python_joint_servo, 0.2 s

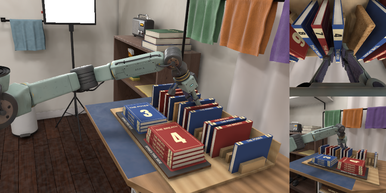R joints -36 89 71 73 -64 -79 -34, 978 15 133, 57 0 -82, 0 100 1, 19. Torso joints 606. Base. Camera 339 -748 526, 42 83 -36, 90 -43 5
arm.servo_j([-0.632, 1.558, 1.247, 1.271, -1.109, -1.374, -0.592])
arm.gripper.move(0.019)
torso.move(0.606)
base.move(0.000, 0.000, 0.000)

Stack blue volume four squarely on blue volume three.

arm.servo_j([-0.629, 1.560, 1.247, 1.269, -1.106, -1.377, -0.601])
arm.gripper.move(0.007)
